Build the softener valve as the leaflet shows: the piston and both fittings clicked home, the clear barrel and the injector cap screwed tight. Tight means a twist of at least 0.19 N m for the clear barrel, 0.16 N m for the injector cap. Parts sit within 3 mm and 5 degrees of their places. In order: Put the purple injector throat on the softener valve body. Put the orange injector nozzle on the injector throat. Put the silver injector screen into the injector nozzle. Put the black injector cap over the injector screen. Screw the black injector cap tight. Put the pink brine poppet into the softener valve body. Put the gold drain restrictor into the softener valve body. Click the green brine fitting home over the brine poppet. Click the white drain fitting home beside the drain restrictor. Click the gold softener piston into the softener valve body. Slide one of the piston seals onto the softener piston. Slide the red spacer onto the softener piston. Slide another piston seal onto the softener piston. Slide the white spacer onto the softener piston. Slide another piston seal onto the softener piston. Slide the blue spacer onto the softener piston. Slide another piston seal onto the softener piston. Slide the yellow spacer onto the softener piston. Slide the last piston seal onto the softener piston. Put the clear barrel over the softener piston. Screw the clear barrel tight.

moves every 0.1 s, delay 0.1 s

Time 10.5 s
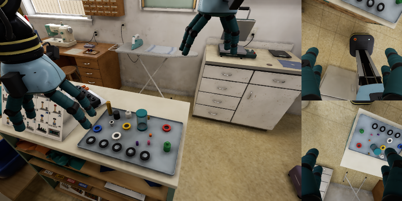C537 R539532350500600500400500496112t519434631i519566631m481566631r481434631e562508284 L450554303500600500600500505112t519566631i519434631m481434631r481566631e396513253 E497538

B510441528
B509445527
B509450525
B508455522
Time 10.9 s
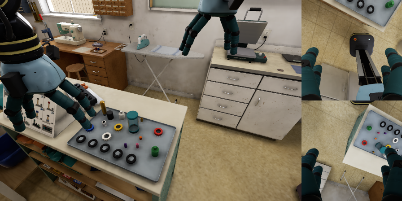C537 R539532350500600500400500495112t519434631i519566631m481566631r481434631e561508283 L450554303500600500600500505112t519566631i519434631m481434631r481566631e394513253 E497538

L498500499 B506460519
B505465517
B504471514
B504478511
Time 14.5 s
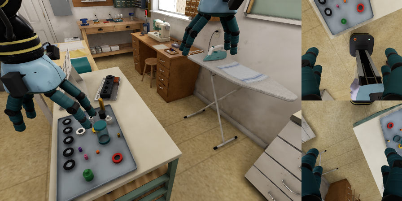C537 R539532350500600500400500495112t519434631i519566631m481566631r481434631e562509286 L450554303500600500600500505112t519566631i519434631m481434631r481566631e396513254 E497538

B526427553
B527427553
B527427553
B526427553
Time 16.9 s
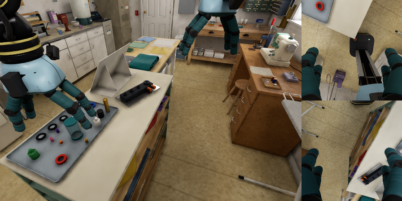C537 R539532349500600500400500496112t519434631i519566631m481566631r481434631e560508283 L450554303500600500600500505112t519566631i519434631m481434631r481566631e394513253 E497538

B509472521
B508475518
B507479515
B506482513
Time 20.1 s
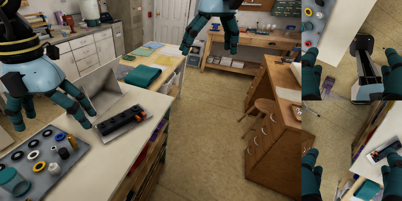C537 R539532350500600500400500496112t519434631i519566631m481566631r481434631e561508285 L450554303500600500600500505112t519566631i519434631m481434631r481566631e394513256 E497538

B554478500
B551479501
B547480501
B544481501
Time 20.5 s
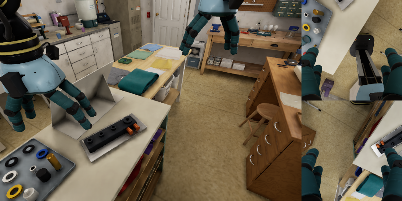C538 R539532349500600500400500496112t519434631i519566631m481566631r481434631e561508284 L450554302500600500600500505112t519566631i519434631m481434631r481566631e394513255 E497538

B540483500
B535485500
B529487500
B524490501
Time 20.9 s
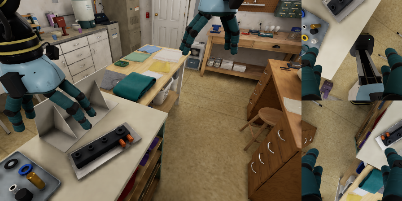C538 R539532349500600500400500495112t519434631i519566631m481566631r481434631e560508283 L450554302500600500600500505112t519566631i519434631m481434631r481566631e393513254 E497538

B519492500
B513495500
B507497500
hold
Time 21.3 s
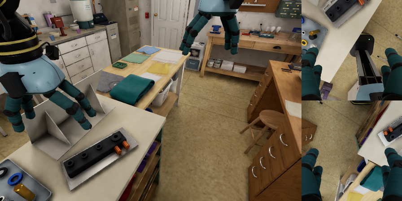C538 R539532349500600500400500496112t519434631i519566631m481566631r481434631e560508281 L450554302500600500600500505112t519566631i519434631m481434631r481566631e393513253 E497538

hold
hold
hold
hold
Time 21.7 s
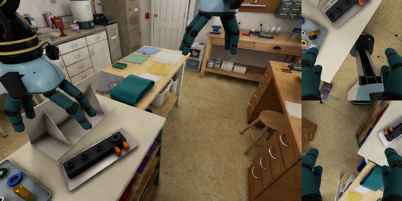C537 R539532349500600500400500495112t519434631i519566631m481566631r481434631e560508283 L450554303500600500600500505112t519566631i519434631m481434631r481566631e393513254 E497538

hold
hold
hold
hold
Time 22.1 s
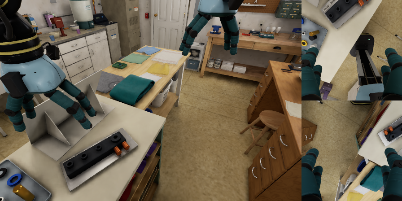C537 R539532349500600500400500495112t519434631i519566631m481566631r481434631e560508282 L450554303500600500600500505112t519566631i519434631m481434631r481566631e393513253 E497538

E508502
E530509
E563519
E597529
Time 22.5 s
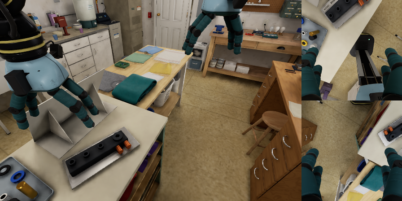C538 R546532347500600500400500502112t519434631i519566631m481566631r481434631e563508279 L455553306500600500600500498112t519566631i519434631m481434631r481566631e395513260 E501539

E621536
E631539
E623536
E600530
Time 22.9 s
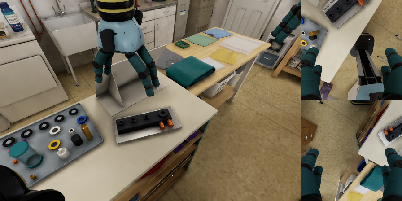C547 R598528312500600500413500549112t519434631i519566631m481566631r481434631e580504244 L498550319500600500587500451112t519566631i519434631m481434631r481566631e424509307 E529547

E565519
hold
hold
hold
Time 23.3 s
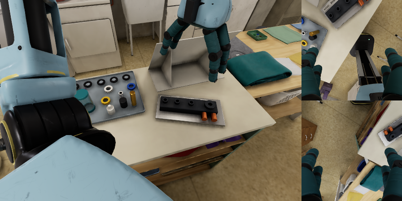C552 R618527282500600500430500572112t519434631i519566631m481566631r481434631e581503221 L524548317500600500570500428112t519566631i519434631m481434631r481566631e449507327 E546552

hold
hold
hold
L494508508500498500500t500497500i500504500m500504500r500496500
L488517518500495500500t500488500i500512500m500512500r500488500
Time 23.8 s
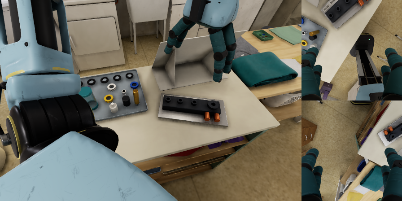C552 R618527281500600500431500572112t519434631i519566631m481566631r481434631e581503221 L524549317500600500570500428112t519565631i519435631m481435631r481565631e450508327 E546552

L479529533500492500500t500488500i500512500m500512500r500488500
L473538544500489500500t500489500i500511500m500511500r500489500
L468545551500488500500t500489500i500511500m500511500r500489500
L466548554501487500500t500489500i500511500m500511500r500489500
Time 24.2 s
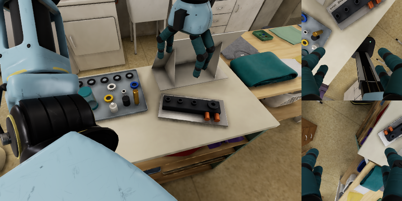C552 R618527281500600500431500572112t519434631i519566631m481566631r481434631e581503221 L517560330500600499577499436086t519551631i519448631m481448631r481552631e441518332 E546552

L464549554501487500500t500489500i500511500m500511500r500489500
L462549553501486500500t500489500i500511500m500511500r500489500
L458549550501485501500t500489500i500511500m500511500r500489500e470548500
L455549548501485501500t500489500i500511500m500511500r500489500e470549496
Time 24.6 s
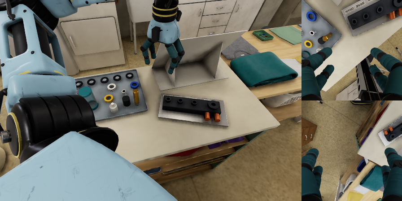C552 R618527281500600500431500572112t519434631i519566631m481566631r481434631e581503221 L505576348501600498586498449060t519537631i519461632m481461632r481539631e430533333 E546552

L451548546502484501500t500488500i500512500m500512500r500488500
L448548543502484501500t500488500i500512500m500512500r500488500
L444547539502484501500t500494500i500512500m500512500r500488500
L441546535501484501500t500494500i500506500m500506500r500494500
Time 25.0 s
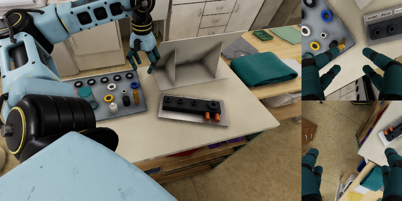C552 R618527281500600500431500572112t519434631i519566631m481566631r481434631e582503220 L488593363501600499594499465033t519524631i519474632m481474632r481526632e420548329 E546552

L438544531501483501500t500499499i500503499m500503499r500497499
L435543528501483501500t500491498i500511497m500511497r500489497
L432541523501483501500t500499499i500502499m500502499r500498499
L430540520501483501500t500493498i500511497m500511497r500489497
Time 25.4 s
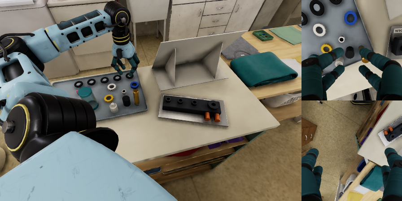C552 R618527281500600500431500572112t519434631i519566631m481566631r481434631e582503220 L468607373501600499599499483020t519518630i519482630m481482630r481518630e412558321 E546552

L427538515501483501500t500502501i500498501m500498501r500502501
L426536511501483501500t500502501
L424534507501483501500e485518472
L424532504501484501500i500497501m500497501r500503501e487517473
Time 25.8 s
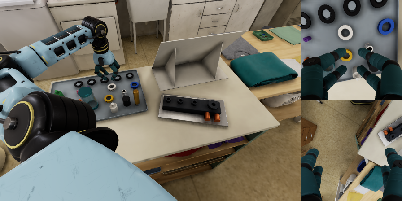C552 R618527281500600500431500572112t519434631i519566631m481566631r481434631e582503221 L444620378501600499600499503022t519520631i519481631m481481631r481519631e406564312 E546552

L425530501501484501500e489514475
L428527499501485501500e491510479
L440521498501488501500e494507485
L455516497501491501500e497506491
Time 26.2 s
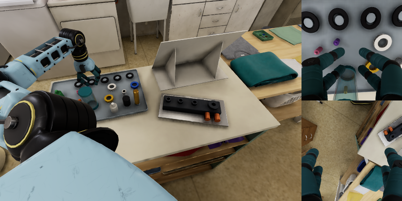C552 R618526281500600500431500572112t519434631i519566631m481566631r481434631e582503221 L421629379501600499598499519024t519520631i519480631m481480631r481520631e403568304 E546552

L473509498
hold
hold
R500500498
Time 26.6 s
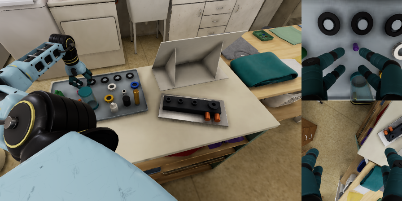C552 R619527281500600500431500572112t519434631i519566631m481566631r481434631e582503221 L414632379501600500597499524024t519520631i519480631m481480631r481520631e402569303 E546552

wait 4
L500498498
hold
L500498498
L500498498
hold
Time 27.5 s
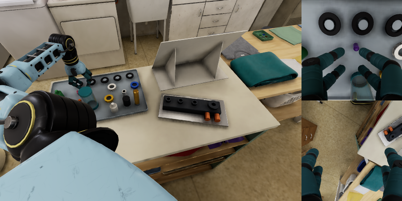C552 R619527281500600500431500572112t519434631i519566631m481566631r481434631e582503221 L414631378500600500597500524024t519520631i519480631m481480631r481520631e402569303 E546552

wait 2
L506510495
L511520493500500501500
L511526493
L506523495t500494500i500505500m500505500r500495500
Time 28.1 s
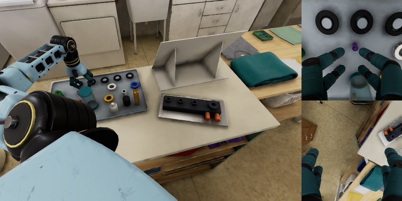C552 R619527281500600500431500572112t519434631i519566631m481566631r481434631e582503221 L416635377500600500597500524024t519520631i519480631m481480631r481520631e402569303 E546552

L502515497t500490500
Lt500495500i500505500m500505500r500495500
L500502499t500495500i500505500m500505500r500495500
Li500505500m500505500r500495500
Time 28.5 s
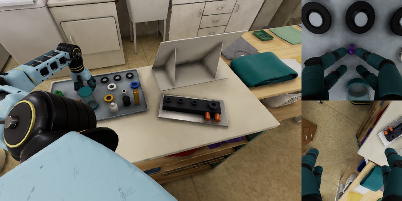C552 R618527281500600500431500572112t519434631i519566631m481566631r481434631e582503221 L417641377499600500597501524012t519513631i519484631m481485631r481515631e403569303 E546552

Lt500498499i500503499m500502499r500498499
Lt500495498i500508497m500507497r500493497
Lt500491495i500514493m500512494r500488494
L500497498t500490496i500516493m500513494r500487494
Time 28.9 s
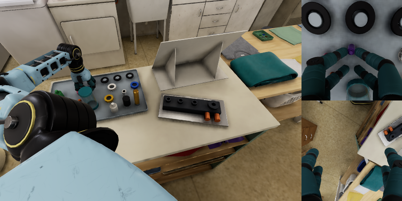C552 R619527281500600500431500572112t519434631i519566631m481566631r481434631e582503221 L417641377500600500597500524009t519512631i519486631m481490630r481510630e403569303 E546552

L500486498t500489496i500516493m500510496e500503498
L502472498t500490496
L507453497500499500500
L515440495500498500500m500508496e497493499
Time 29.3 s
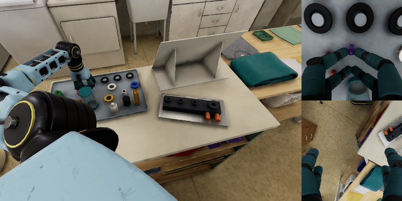C552 R619527281500600500431500572112t519434631i519566631m481566631r481434631e582503221 L417635377500600500597500524008t519511630i519487631m481494628r481506628e402569302 E546552

L531438491500497500500e499493503
L547445488500496500500e502496507
L562461484499495500500e505495513
L572476482499494500500e508495519
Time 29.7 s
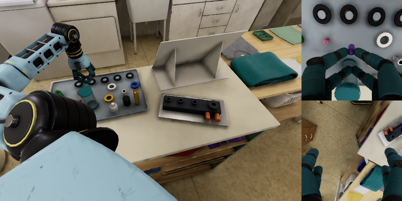C552 R619527281500600500431500572112t519434631i519566631m481566631r481434631e582503221 L428617374499600501596500527008t519511630i519487631m481494628r481506628e402568303 E546552

L577489481499493500500
L580497480499493499500
L580500479499493499500
L580501479499493499500
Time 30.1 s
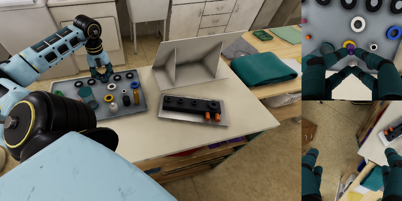C552 R618527281500600500431500572112t519434631i519566631m481566631r481434631e582503221 L453613369499600501594501535008t519511630i519487631m481494628r481506628e405564311 E546552

L580501479500493499500
L580502479500493499500
L580502478500493498500
L581502478499493498500
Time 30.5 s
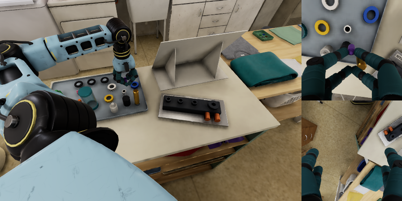C552 R618527281500600500431500572112t519434631i519566631m481566631r481434631e582503221 L479613363498600501591501542008t519511630i519487631m481494628r481506628e416553325 E546552

L581502478499493498500
L581502479499493498500
L581502479500492499500
L580502479500492499500
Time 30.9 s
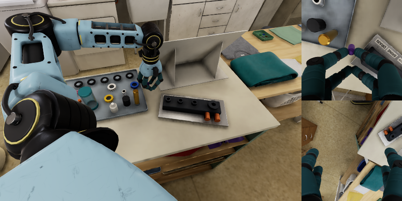C552 R618527281500600500431500572112t519434631i519566631m481566631r481434631e582503221 L505614357498600500587501549008t519511630i519487631m481494628r481506628e436543338 E546552

L581502478500493499500
L581502478500493498500
L579502479500493498500
L574501480500493498500
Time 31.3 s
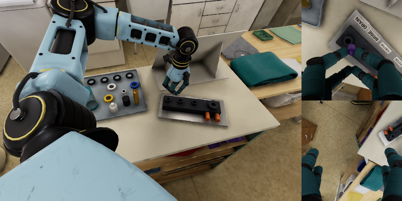C552 R618527281500600500431500572112t519434631i519566631m481566631r481434631e581503221 L531615351498600500583501556008t519511630i519487631m481494628r481506628e462540342 E546552

L561501483500495498500
L546501486500496498500
L527500491
hold
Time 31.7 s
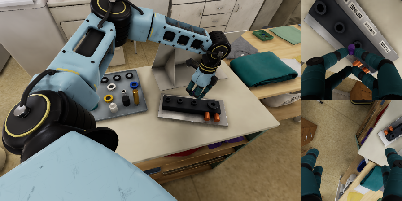C552 R618527281500600500431500572112t519434631i519566631m481566631r481434631e581502220 L550615346499600500579501561008t519511630i519487631m481494628r481506628e477540340 E546552

hold
hold
hold
hold
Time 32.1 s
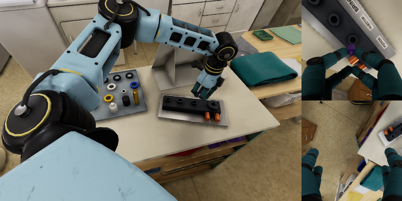C552 R618526281500600500431500572112t519434631i519566631m481566631r481434631e581503220 L553615345500600500579500561008t519511630i519487631m481494628r481506628e479540340 E546552

hold
hold
L499500499
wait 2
L499509500500500501500
L499518501500500502500
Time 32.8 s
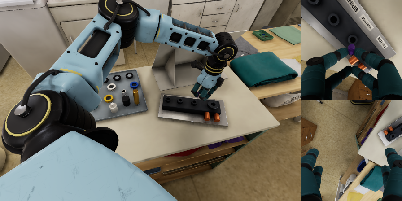C552 R618527281500600500431500572112t519434631i519566631m481566631r481434631e581503221 L553616345500600500579500561008t519511630i519487631m481494628r481506628e479541340 E546552

L500526502499500502500
L500527502499500502500
L500523501
L500518500
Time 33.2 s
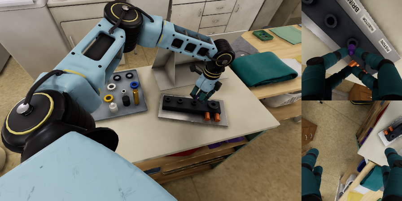C552 R618527281500600500431500572112t519434631i519566631m481566631r481434631e581503220 L553624346497600498579503561008t519511630i519487631m481494628r481506628e481545340 E546552

L499514499
L499512499
L499508499
hold
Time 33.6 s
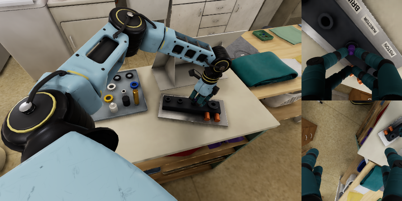C552 R618526281500600500431500572112t519434631i519566631m481566631r481434631e581502221 L553629346497600499579503561008t519511630i519487631m481494628r481506628e482547340 E546552

hold
hold
Lt500493497i500512495m500506497r500494497
Lt500498499i500504498m500502499r500498499
Lt500501500i500499500m500499500r500501500
